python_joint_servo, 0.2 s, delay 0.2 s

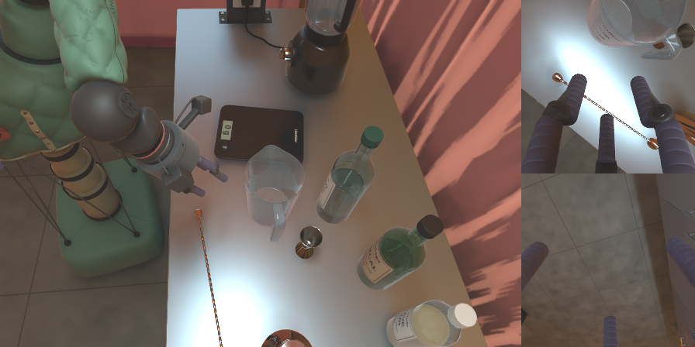R joints -32 25 18 81 -18 68 41, 493 50 1247, 0 0 -100, 0 100 0, 102. L joints 8 23 14 83 -55 64 -6, 569 417 1181, 2 46 -89, 43 80 43, 45. Torso joints 369. Camera 892 369 1746, -46 22 -86, 33 94 6
right.servo_j([-0.563, 0.435, 0.307, 1.417, -0.319, 1.192, 0.713])
right.gripper.move(0.102)
left.servo_j([0.135, 0.406, 0.245, 1.453, -0.955, 1.109, -0.102])
left.gripper.move(0.045)
torso.move(0.369)

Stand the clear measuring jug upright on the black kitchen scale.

right.servo_j([-0.564, 0.434, 0.307, 1.418, -0.319, 1.193, 0.714])
left.servo_j([0.152, 0.659, 0.263, 1.257, -1.281, 1.072, -0.120])
left.gripper.move(0.040)
